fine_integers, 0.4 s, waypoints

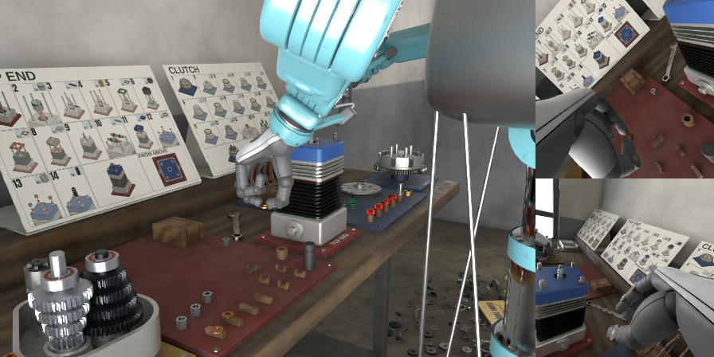R 515 -29 210, -32 39 -86, 52 84 19, 21, tips 15 29 125, 21 65 125, 4 65 125. L 303 293 113, 0 0 -100, -93 -36 0, 3, tips 18 -33 107, 19 -58 108, 6 -44 67. Base. Camera -312 704 340, 80 -55 -23, -57 -82 -1
51523,-2924,21049,-6677,-25940,-4281,2090,1498,2875,12459,2078,6465,12496,418,6464,12503,30261,29285,11264,25938,-17725,39,297,1775,-3347,10654,1878,-5850,10807,631,-4438,6658,0,0,0

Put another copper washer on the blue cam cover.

51526,-2928,21044,-6675,-25936,-4288,2070,1553,2931,12432,2082,6472,12495,420,6484,12511,35482,23869,16889,26572,-16764,43,0,1776,-3639,10542,1926,-5558,10675,632,-4437,6705,4,-5,-1
